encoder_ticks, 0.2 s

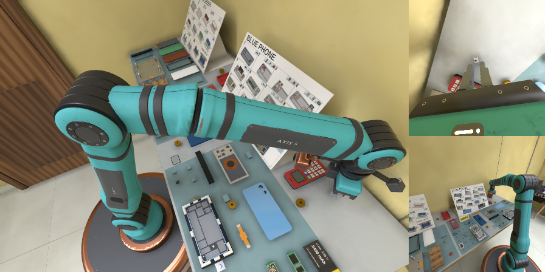R joints 2 14 96 0 69 -158, 780 -25 29, 0 0 -100, -40 -91 0, 15. Camera 496 -282 646, -13 62 -77, 99 2 -15
2071,2208,3146,2050,2837,247,15

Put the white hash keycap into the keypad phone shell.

2076,2220,3144,2050,2826,247,15
